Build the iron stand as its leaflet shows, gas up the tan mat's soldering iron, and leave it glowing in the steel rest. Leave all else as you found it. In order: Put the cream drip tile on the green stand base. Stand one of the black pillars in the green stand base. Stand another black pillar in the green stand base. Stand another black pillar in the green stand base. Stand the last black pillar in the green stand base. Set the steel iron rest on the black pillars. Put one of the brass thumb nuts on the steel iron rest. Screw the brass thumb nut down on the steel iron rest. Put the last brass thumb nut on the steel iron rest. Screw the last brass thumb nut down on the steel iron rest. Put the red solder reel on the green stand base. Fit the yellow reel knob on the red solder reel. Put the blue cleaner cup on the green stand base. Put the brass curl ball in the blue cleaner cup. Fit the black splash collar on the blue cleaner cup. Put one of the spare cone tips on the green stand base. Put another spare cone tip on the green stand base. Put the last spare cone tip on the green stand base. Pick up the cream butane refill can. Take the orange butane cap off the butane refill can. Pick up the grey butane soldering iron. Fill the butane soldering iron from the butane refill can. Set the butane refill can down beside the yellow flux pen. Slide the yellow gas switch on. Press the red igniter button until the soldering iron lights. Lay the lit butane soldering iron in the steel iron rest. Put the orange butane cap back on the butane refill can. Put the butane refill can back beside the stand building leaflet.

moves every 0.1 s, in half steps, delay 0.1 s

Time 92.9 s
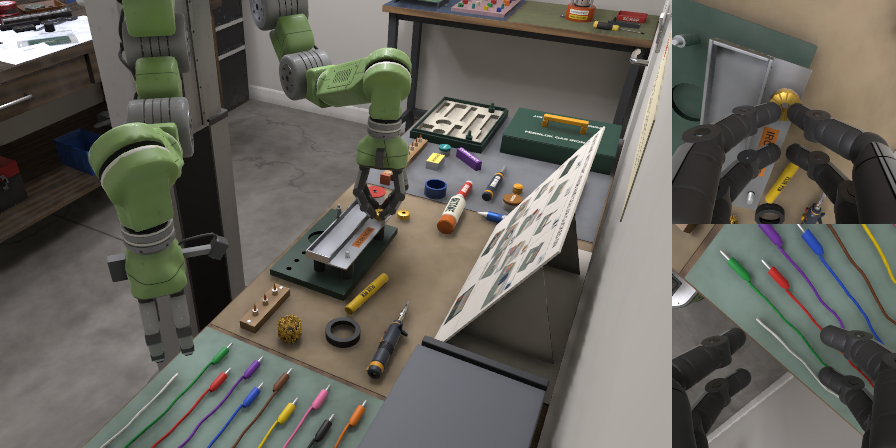C534 R448639397500600500533500406056t518464647i518536647m482536647r482464646e433599470 L525649491500600492600500502004t518509646i518490647m482490647r482510647e487609559

L512500510500378500500
L512500512500378500500
L510500514500378500500
L508498516500378500500
L504498518498378500500
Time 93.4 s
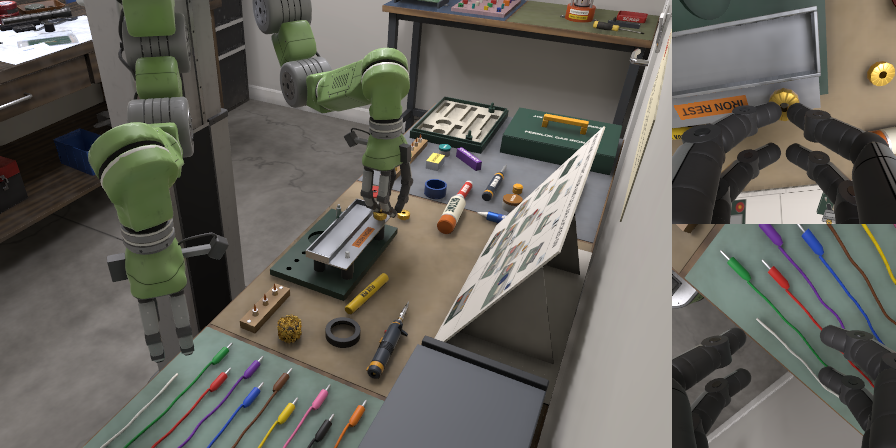C534 R448639397500600500533500406056t518464647i518536647m482536647r482464646e433599470 L528649493508600497543500590004t518509646i518490647m482490647r482510647e487612558

L500500518498380500500
L496500518500380502500
L494500518500378502500
L492500516500378500500
L490502514500388500500
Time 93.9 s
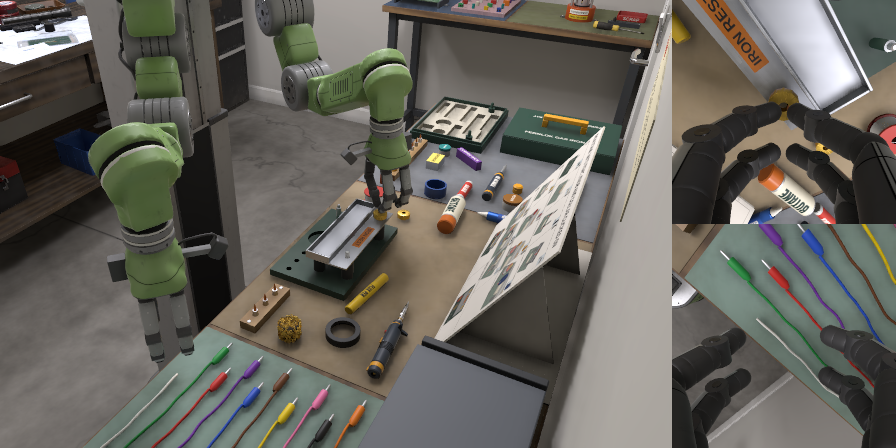C534 R448639397500600500533500406056t518464647i518536647m482536647r482464646e433599470 L528649497506600505439500579004t518509646i518490647m482490647r482510647e487613557

L490512510500428500500
L496522506500480500500
L504516498500544500500
L508516494502594500500
L508514490502618500500t501500501i500499501
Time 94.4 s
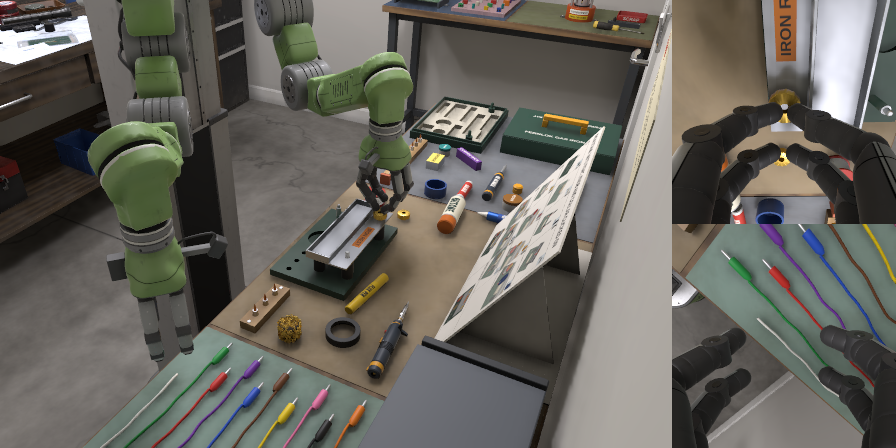C534 R448639398500600500533500406056t518464647i518536647m482536647r482464646e433599470 L527650498505600505424501565003t518509646i518491646m482490647r482510647e487613557

L506514488502624500500t501500502i500498501
L502514486502626498500i500498502
L498516486502626498500t500501503i500497502
L496516488502624498500t498503503
L494516490500624498500
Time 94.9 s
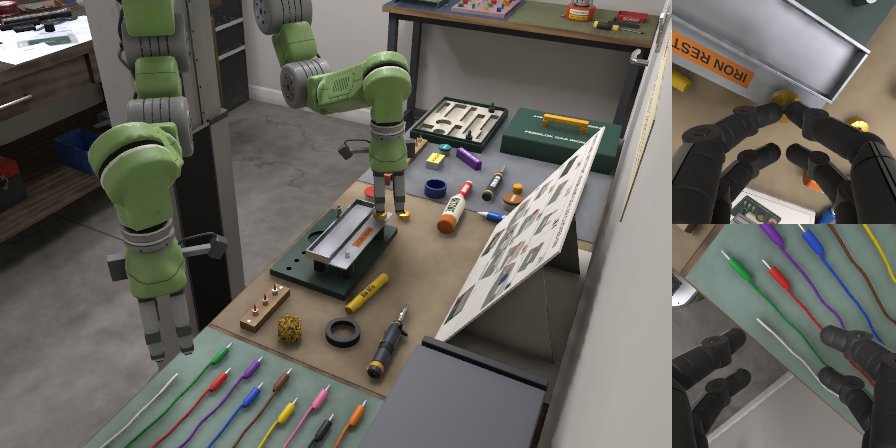C534 R448639397500600500533500406056t518464647i518536647m482536647r482464646e433599470 L529650494507600498522501598001t520508647i518491647m482490647r482510647e487612558

L490516490500626496500
L488518490500624496500
L486518494500624498500
L484518496500626500500
L482518500498626500500
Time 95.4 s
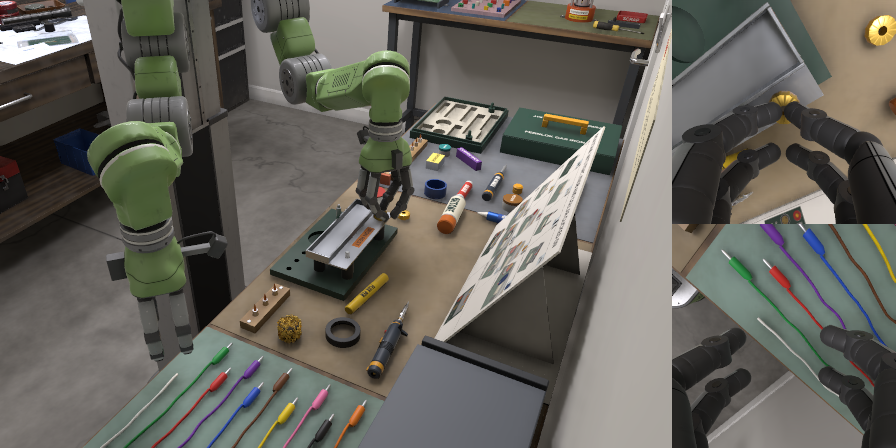C534 R448639398500600500533500406056t518464647i518536647m482536647r482464646e433599470 L526650491502600493597499525001t519507647i518490647m482490647r482510647e487609558

L482518504498626500500
L482518508498624500500
L482518510498626502500t499505499i500500499
L486518514500626502500t499507498i500501499
L488516516500626502500t499509498
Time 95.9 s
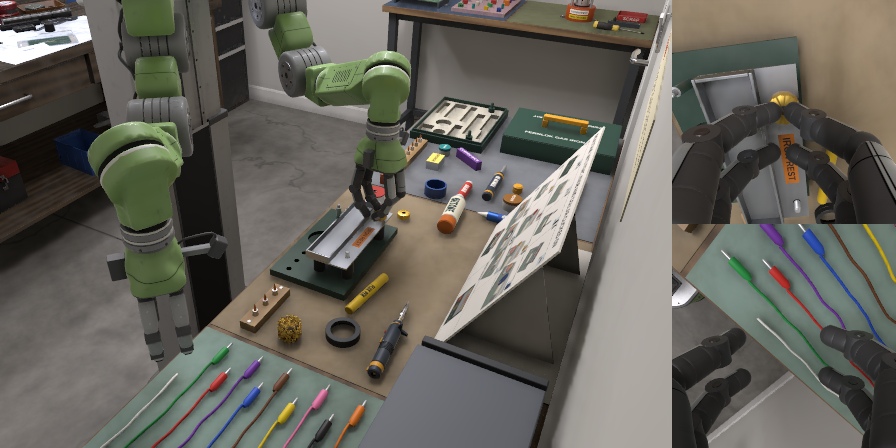C534 R448639398500600500533500406056t518464647i518536647m482536647r482464646e433599470 L522650492496600495574499433001t519507647i518490646m482490647r482510647e486606559

L492514516500626502500t499508500i500500502
L496512518500626504500t499506502i500499503
L500512518500626504500t500498503i500502503
L502512516500626504500t501495502i500503503
L504514514500626502500t501494501
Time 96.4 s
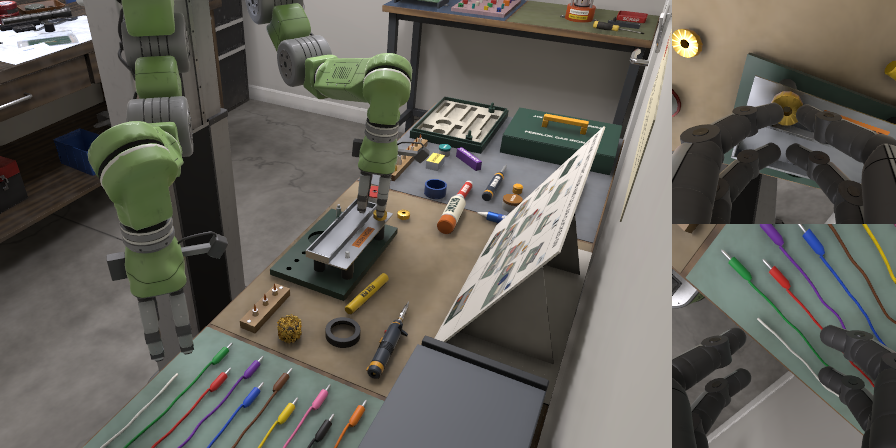C534 R448639398500600500533500406056t518464647i518536647m482536647r482464646e433599470 L521651496494600502473501404008t517516646i518492645m482490647r482510647e486600560

L506514514502626502500t501493499i500500503
L508516512502626504500t501492498i500497503
L510516510504618504500t501490497i500495503
L506516508504576504500t501489495i500494502
L502516508502532502500t500487494i500492502
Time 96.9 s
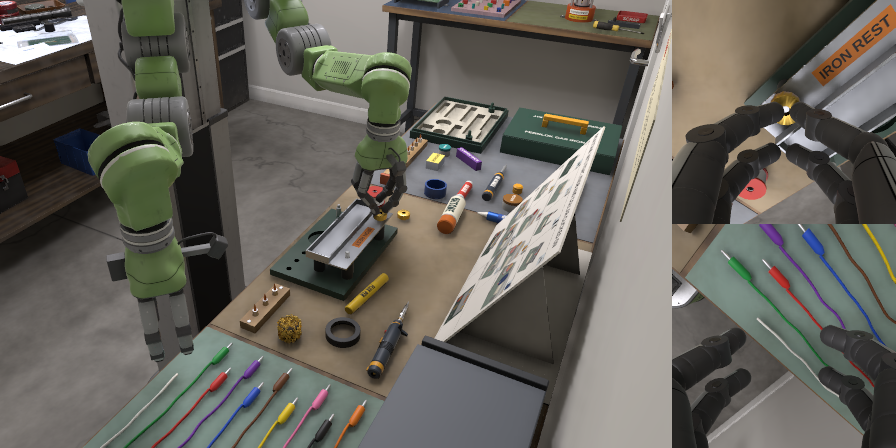C534 R448639397500600500533500406056t518464647i518536647m482536647r482464646e433599470 L524650498500600506402501478004t519512648i518492647m482490647r482510647e485594561

L500518506t499487492i500493501
L500516506t499487491
L502512506
L504500506
Re500502500 L502488506504494502500t500506504i500502502e504478496
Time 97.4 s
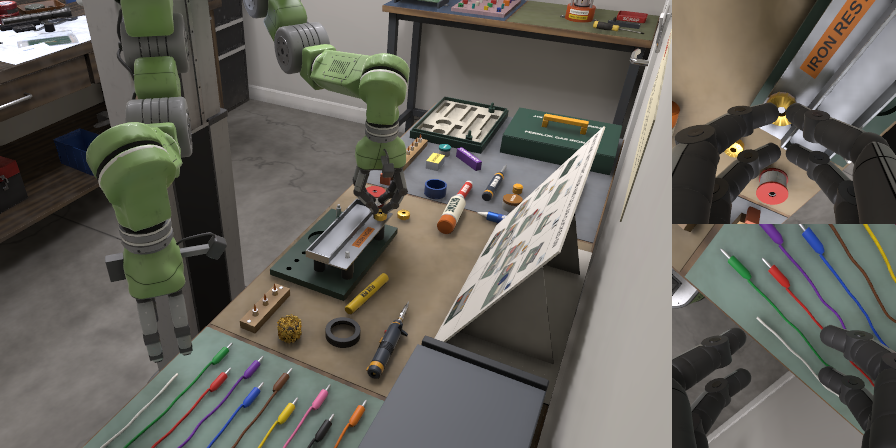C534 R447639397500600500533500406056t518464647i518536647m482536647r482464646e433599470 L524651499501600506400501492000t518504643i518489645m482490647r482510647e485594561

L494486504502452502500i500504502
L486492498500408502500
L484500494500384502500i500502499
L486498492500378500500
L488498490500378500500
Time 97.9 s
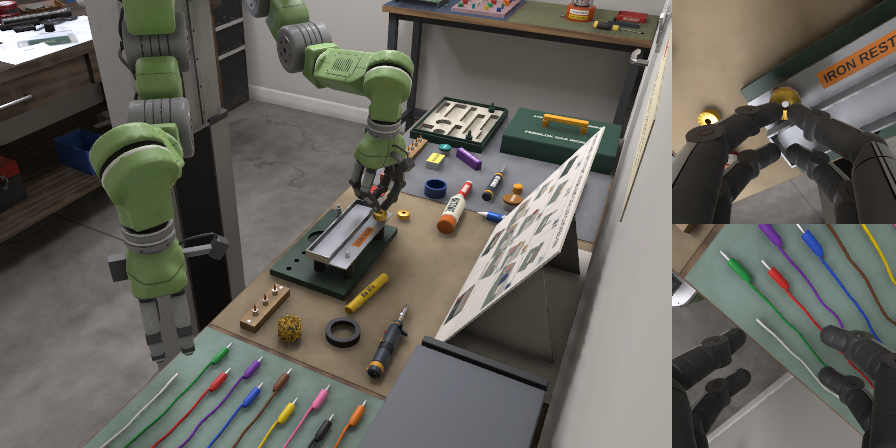C534 R448639397500600500534500406056t518464647i518536647m482536647r482464646e433599470 L522649498495600506427500432002t518510647i518491647m482490647r482510647e486595560

L492500488498380500500
L496500486498380500500
L500500486500378500500
L502498486500378500500
L504500488498378500500
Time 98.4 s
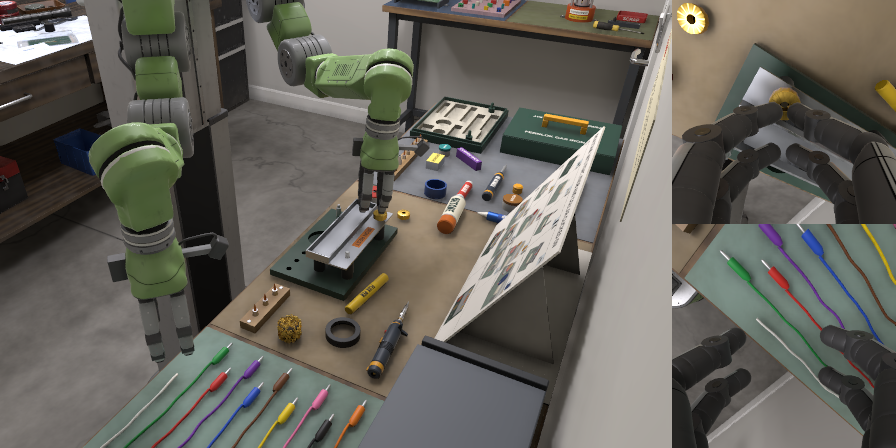C534 R448639397500600500533500406056t518464647i518536647m482536647r482464646e433599470 L521649494493600498527500404003t518510647i518491647m482490647r482510647e486602560

L508500490498378500500
L512500492498378502500
L514498496500378502500
L516500500500378500500
L516500502500378500500
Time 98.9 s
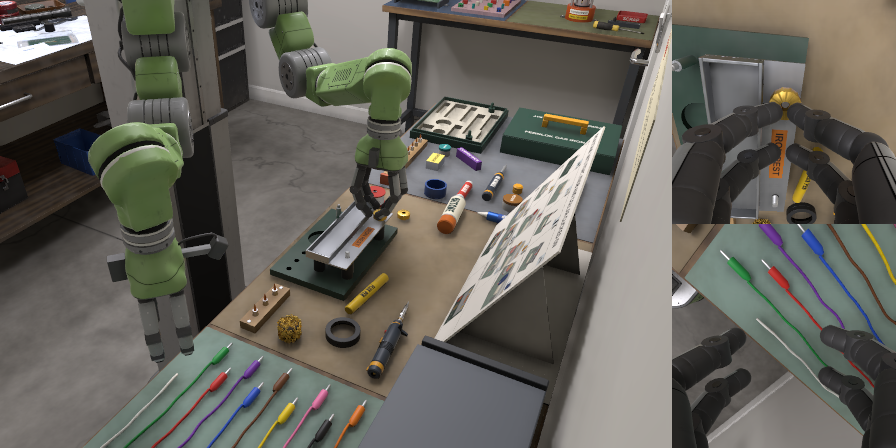C534 R448639397500600500533500406056t518464647i518536647m482536647r482464646e433599470 L523649491498600492595500470003t518510647i518491647m482490647r482510647e486607559

L514500504498378500500
L514498508498378500500
L512498512500378500500
L510498516500378502500
L506500518500378502500
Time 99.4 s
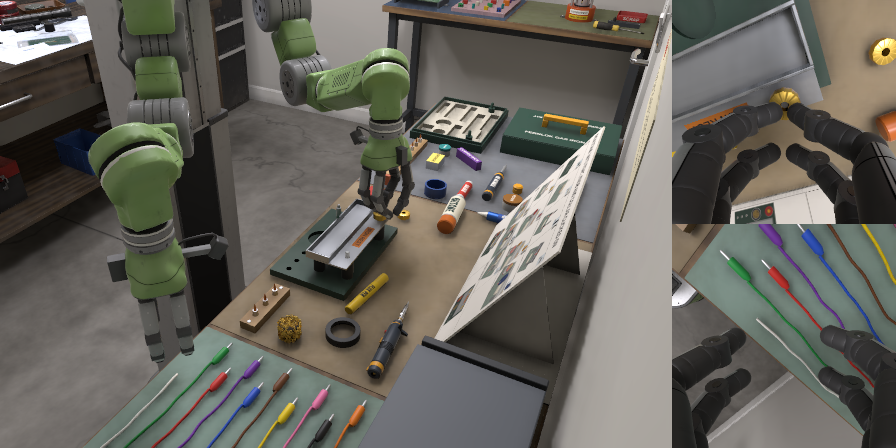C534 R448639397500600500533500406056t518464647i518536647m482536647r482464646e433599470 L528649492507600495562500579003t518510647i518491647m482490647r482510647e487611558

L504500518500380500500
L500500518500380500500
L498498518498378500500
L494500518500378500500
L490500516500380500500
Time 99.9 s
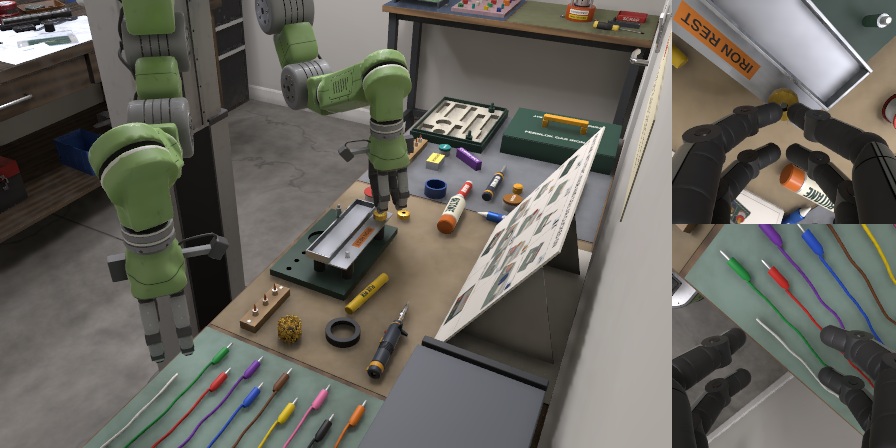C534 R448639397500600500533500406056t518464647i518536647m482536647r482464646e433599470 L528649496508600502468500595003t518510647i518491647m482490647r482510647e487613557

L488502514500388500500
L492512508500428500500
L498522504500480500500
L504516498500544500500
L508516496502594500500i500498501
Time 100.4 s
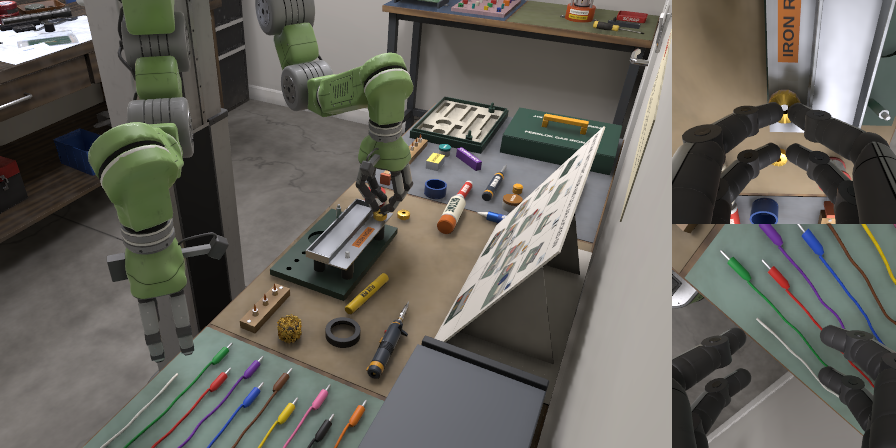C534 R448639397500600500533500406056t518464647i518536647m482536647r482464646e433599470 L527650498504600506414501551003t518510646i518491646m482490647r482510647e487613557

L510514492502618500500t500500501
L508514490502624498500t500501502i500498502
L504514488502624498500t500501503i500497502
L502514488502626498500t499501503i500496503
L498516488502626498500t498502503
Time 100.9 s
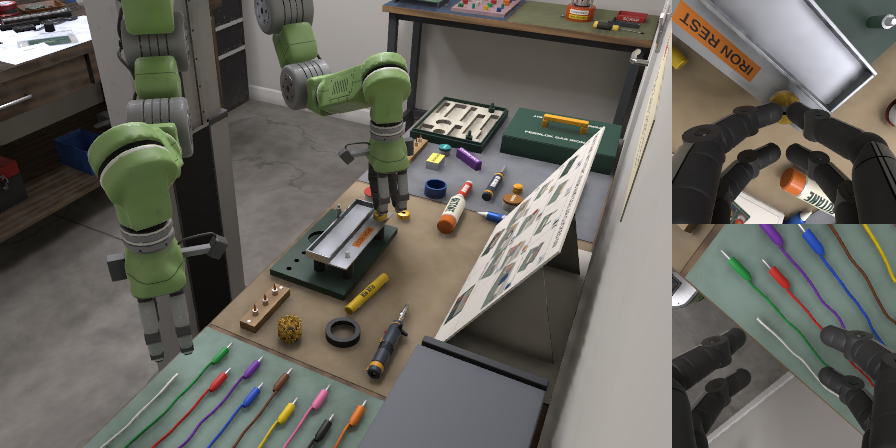C534 R448639397500600500533500406056t518464647i518536647m482536647r482464646e433599470 L529650495507600499500501600002t519508647i518491647m482490647r482510647e487612558

L494516488500626496500
L490518488500624496500t499503499i500500499
L488518490500624498500t499504498i500500498
L486518492500624498500t498505497
L484514496498626498500t498505499i500498500
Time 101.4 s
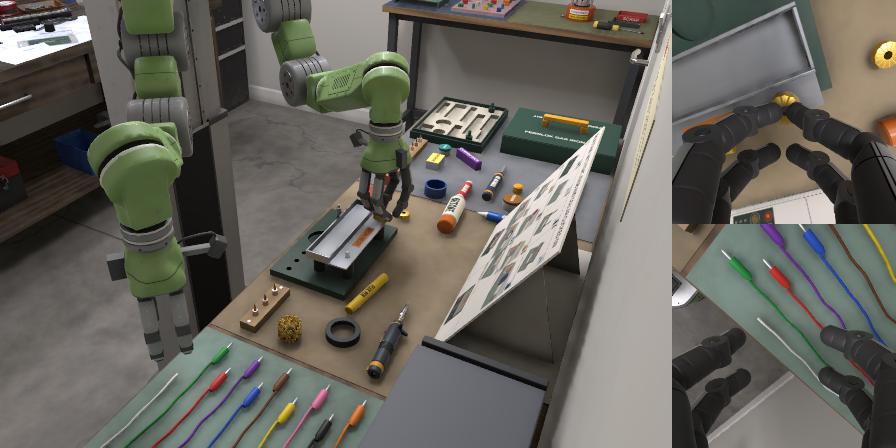C534 R448639398500600500533500406056t518464647i518536647m482536647r482464646e433599470 L526651491503600494589500545003t519510645i518491645m482490647r482510647e487611558

L484512500498626498500t498504501i500498502
L486510506498626500500t499502504i500497504
L488510510498626500500
L488512512498624500500i500499503
L488514514500626500500i500499503
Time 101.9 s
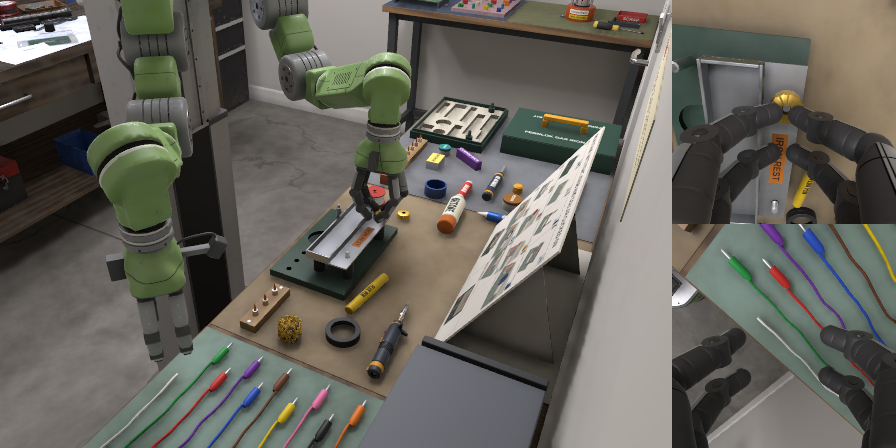C534 R448639397500600500533500406056t518464647i518536647m482536647r482464646e433599470 L522650491496600493587500450003t517510645i518491646m482490647r482510647e487608559

L490516516500626500500
L494516518500626502500i500498504
L498516518500626502500
L502516518500626502500i500496503
L504516516500626504500
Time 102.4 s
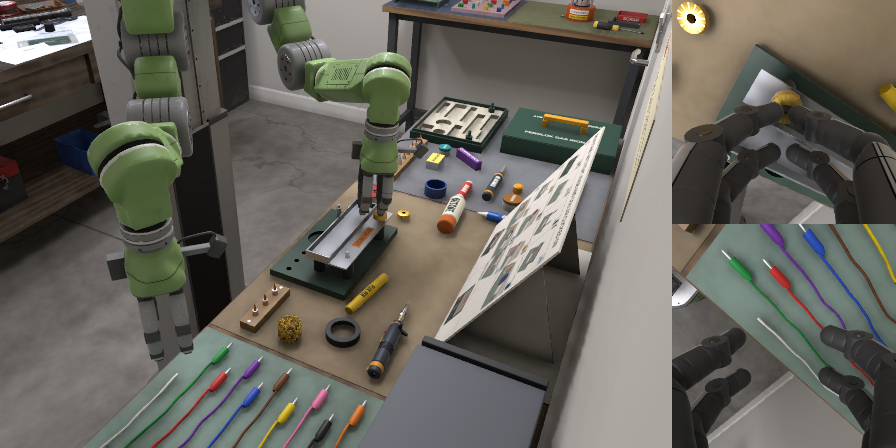C534 R448639398500600500533500406056t518464647i518536647m482536647r482464646e433599470 L521650495494600501495500400003t517510647i518492647m482490647r482510647e486602560

L506518516502626504500t500501502i500497499
L508518514502626504500i500497498
L512516512502626502500i500496498
L514516514504618502500i500498499
L508516512504576502500i500501501
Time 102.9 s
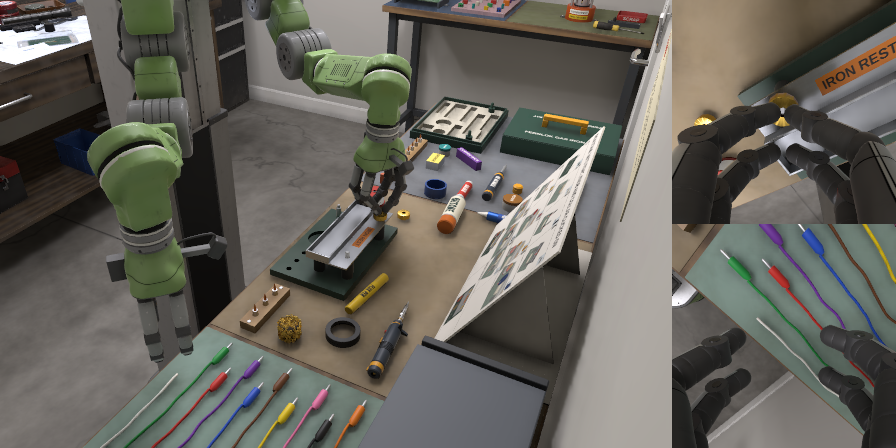C534 R448639397500600500533500406056t518464647i518536647m482536647r482464646e433599470 L524651498499600506405501470003t517507646i518488645m482490647r482510647e486596560

hold
hold
Li500502501
L500514510504502500500i500503501
L498502510
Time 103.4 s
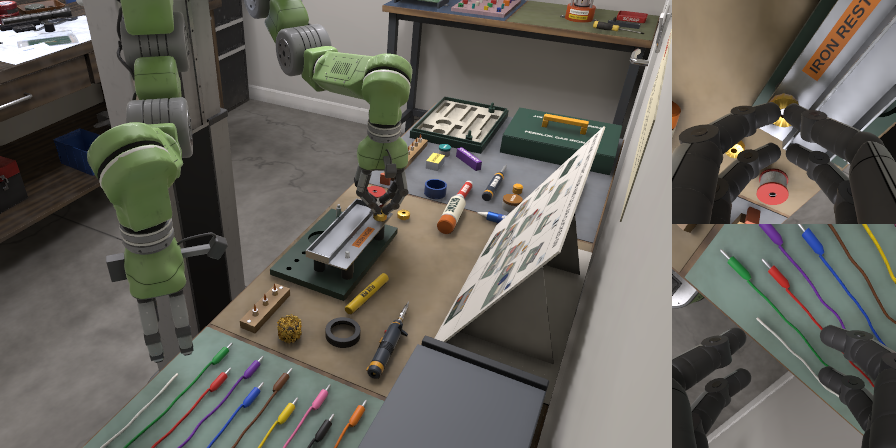C534 R448639397500600500533500406056t518464647i518536647m482536647r482464646e433599470 L524650498500600506400500491001t518507646i518490646m482490647r482510647e486595560

L496492510504494500500
L492490504502454502500
L486492498500410500500i500499500
L484498494500384500500
L486500492500378500500
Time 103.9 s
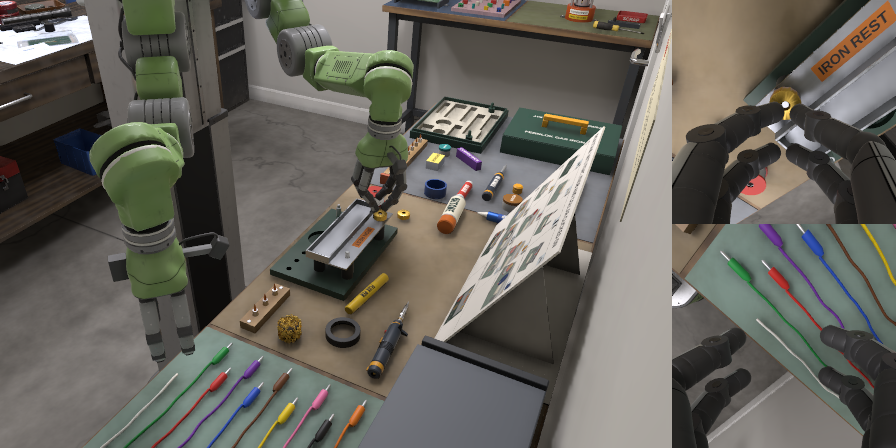C534 R448639397500600500534500406056t518464647i518536647m482536647r482464646e433599470 L523649499497600507408500460004t517512649i518492647m482490647r482510647e486596560

L490500490500378500500
L492498488500378500500
L496498486498378502500
L500500486498380502500
L502500488500380500500
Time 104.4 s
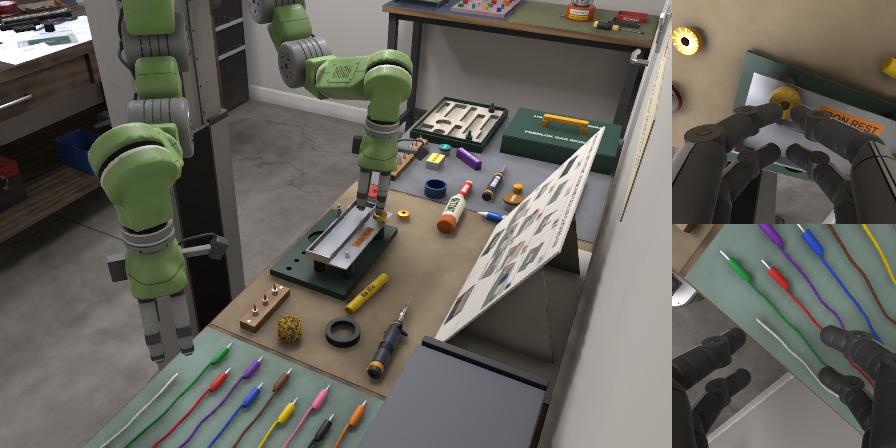C534 R448639397500600500533500406056t518464647i518536647m482536647r482464646e433599470 L521649495492600499506500400005t517512649i518491647m482490647r482510647e486604560

L506500488500378500500
L508500490500378500500
L512500492498378500500
L514498496498378500500
L514498498500378500500
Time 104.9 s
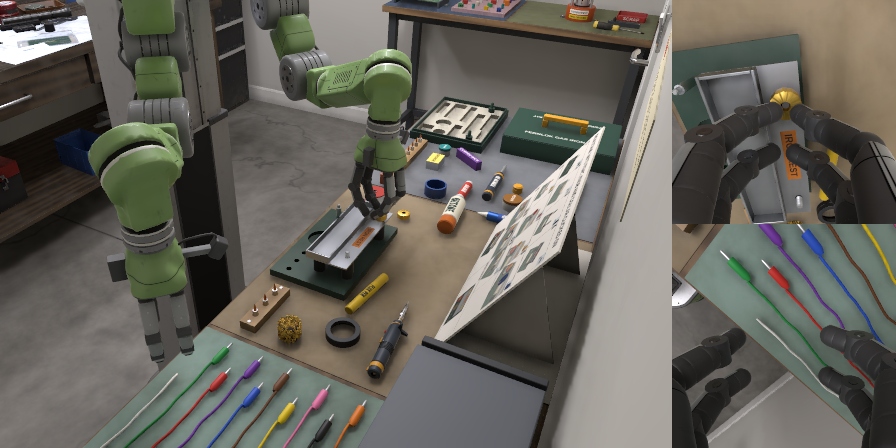C534 R448639397500600500533500406056t518464647i518536647m482536647r482464646e433599470 L523649491497600493586499450005t517512649i518491647m482490647r482510647e487609559

L514500502500378502500
L516500506498378500500
L514500510500378500500
L512498512500378500500
L510498514498378500500
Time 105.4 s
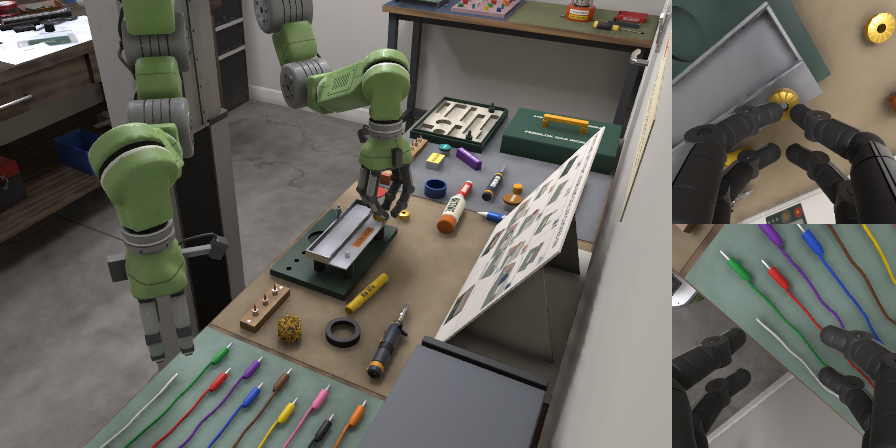C534 R448639397500600500533500406056t518464647i518536647m482536647r482464646e433599470 L527649492505600493584500554005t517512649i518491647m482490647r482510647e487612558

L508500516498378500500
L504500518500380502500
L500500518500380502500
L496500518500378500500
L494500518500378500500
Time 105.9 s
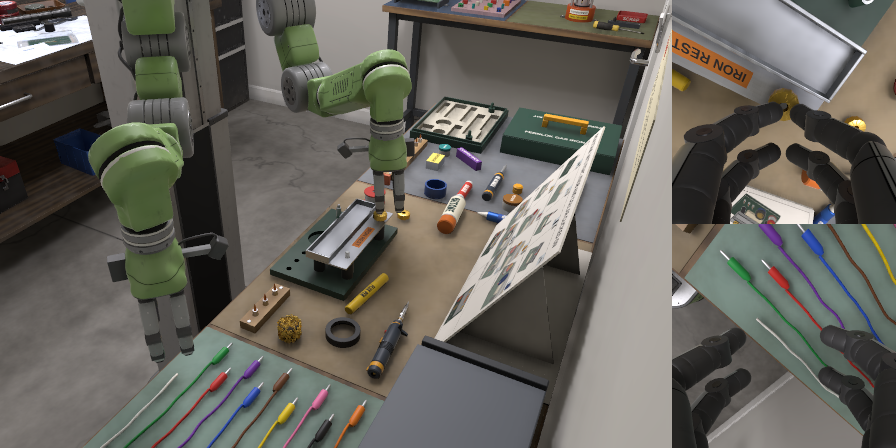C534 R448639397500600500533500406056t518464647i518536647m482536647r482464646e433599470 L529649495508600501490500599005t517512649i518491647m482490647r482510647e487614557

L490500516500380500500
L490500514498386500500
L492512510500428500500
L498520504500480500500
L504516498500544500500i500499500
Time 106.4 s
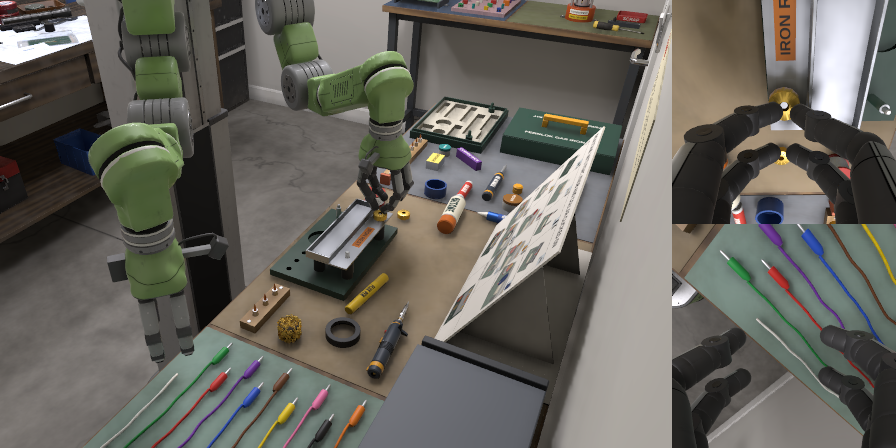C534 R448639397500600500533500406056t518464647i518536647m482536647r482464646e433599470 L527650498504600507412501547004t516512649i518492647m482490647r482510647e487613557

L508516496500594500500i500497500
L508514492502618500500i500496500
L506514488502624498500i500495501
L504514486502624498500i500495502
L502514486502624498500i500496503
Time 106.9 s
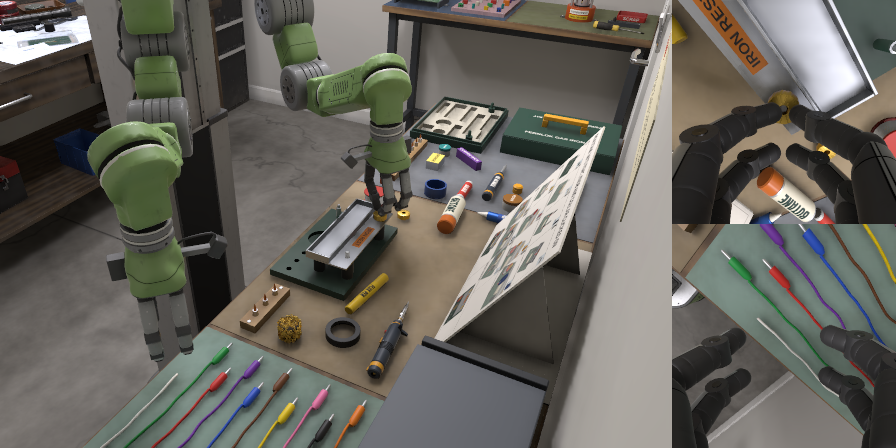C534 R448639397500600500534500406056t518464647i518536647m482536647r482464646e433599470 L529651496508600501478501598006t516511648i518490646m482490647r482510647e487613558

L498514486502626498500
L494514486500626498500
L490514490500626498500i500500501
L486514492500624498500
L484514494500624498500i500500502
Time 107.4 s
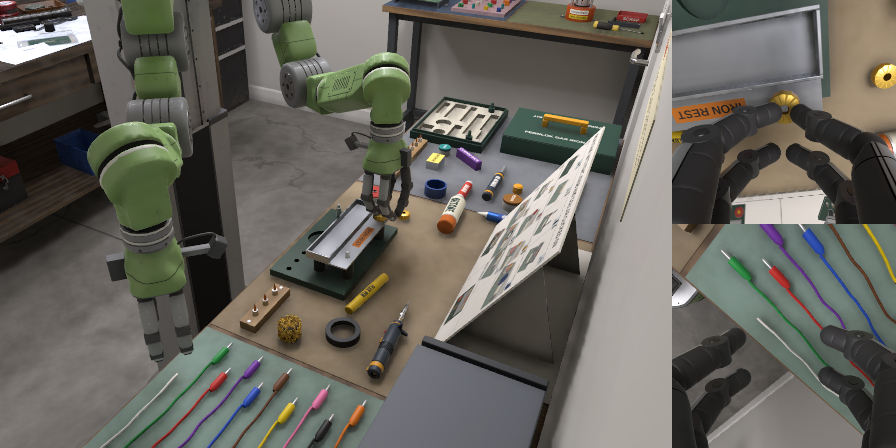C534 R448639397500600500533500406056t518464647i518536647m482536647r482464646e433599470 L528651492505600494570500571005t517512648i518490646m482490647r482510647e487612558

L484514498500624500500
L482514502500626500500i500499502
L484514506498626500500i500498502
L484514508498626500500
L486514512498626500500
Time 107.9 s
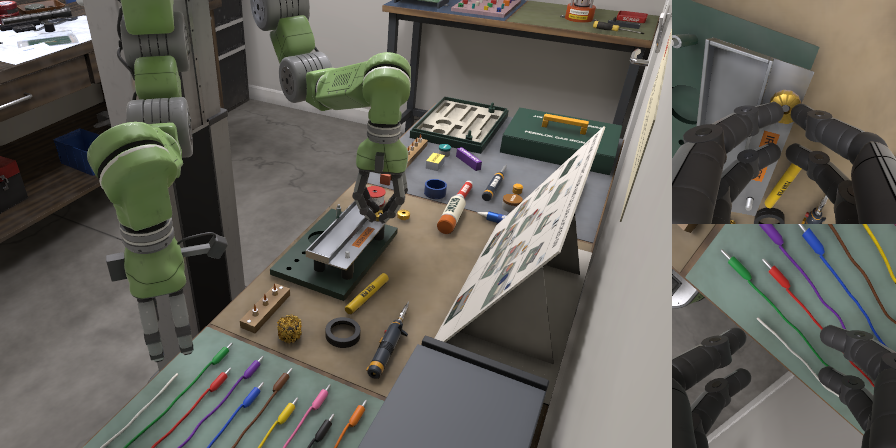C534 R448639397500600500533500406056t518464647i518536647m482536647r482464646e433599470 L523650491497600493592500460005t517512649i518491647m482490647r482510647e487608559

L488514514500626500500
L490514516500624500500i500499500
L494514518500626502500i500498500
L496514520500626502500i500498500
L500514520500624502500
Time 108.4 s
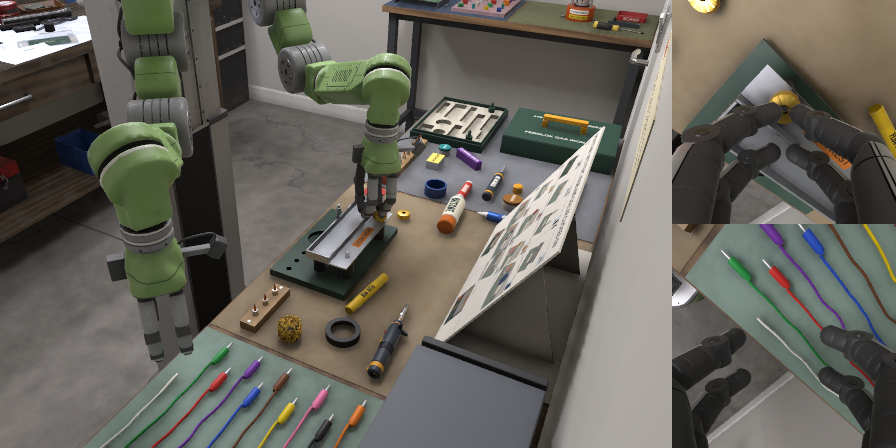C534 R448639397500600500533500406056t518464647i518536647m482536647r482464646e433599470 L521651494494600499517500401005t517511648i518490646m482490647r482510647e486604559

L504512520500626502500i500499501
L508512520502626502500i500500502
L512512518502626502500
L514512514502626502500
L514514510502618500500
